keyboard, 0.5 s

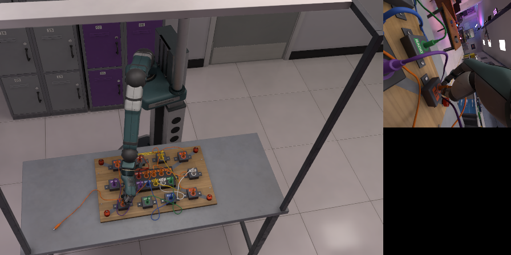R -150 1787 985, -37 88 -30, 42 -13 -90, 0, tips 11 38 123, 19 56 125, 7 46 62. Base. Camera 1846, 8 77 63, 100 -10 0

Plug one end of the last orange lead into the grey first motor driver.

> a1 s1 thumb 2 0 0
